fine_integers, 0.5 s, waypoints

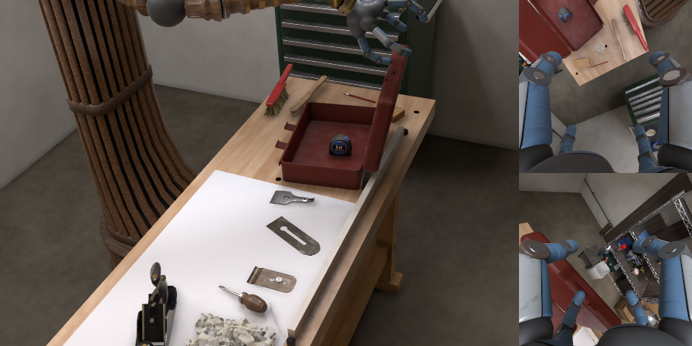R 1070 -41 420, 75 29 -59, 35 -94 -1, 134, tips 0 -77 179, 77 0 179, 0 77 179, -78 0 179. L 797 267 538, 1 -1 -100, -95 -30 0, 195, tips 0 110 179, 110 0 179, 0 -110 179, -110 0 179. Camera 1497 -1628 1215, -41 68 -61, 89 45 -9
107011,-4068,41952,-26175,-4744,-13291,13422,0,-7701,17869,7738,13,17894,15,7681,17886,-7787,37,17910,79666,26673,53850,25276,-18534,193,19540,0,10971,17885,10972,1,17885,-4,-10983,17879,-10983,0,17880

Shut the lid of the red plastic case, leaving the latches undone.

107491,-4047,39227,-26187,-4792,-13390,13447,0,-7700,17867,7779,13,17895,14,7690,17896,-7805,37,17911,79545,26682,53917,25272,-18533,211,19540,0,10971,17885,10972,1,17885,-4,-10983,17879,-10982,0,17880
